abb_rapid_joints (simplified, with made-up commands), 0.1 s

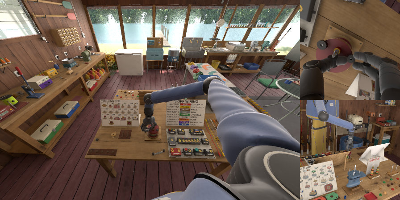R joints 77 44 -103 106 -71 -15 61, 668 -238 104, 0 0 -100, 0 100 0, 14, tips 0 -18 158, 15 18 160, -15 18 160. Torso joints 919. Base. Camera 137 -39 934, 72 -28 -63, -37 -93 0
MoveAbsJ [77.0,43.7,-103.4,105.9,-70.7,-15.2,60.6], v10, fine, tool0;
g_MoveTo 13.5;
Set_thumb [0.0,-18.3,158.2];
Set_index [15.2,17.7,160.0];
Set_middle [-15.2,17.7,160.0];
Set_torso [919.3];
Set_base [0.0,0.0,0.0];

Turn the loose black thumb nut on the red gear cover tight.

MoveAbsJ [78.0,43.4,-104.8,105.8,-70.0,-14.6,41.0], v60, fine, tool0;
g_MoveTo 20.7;
Set_thumb [0.0,-21.5,158.2];
Set_index [15.2,20.4,160.0];
Set_middle [-15.2,20.3,160.0];
Set_base [0.0,0.1,0.0];
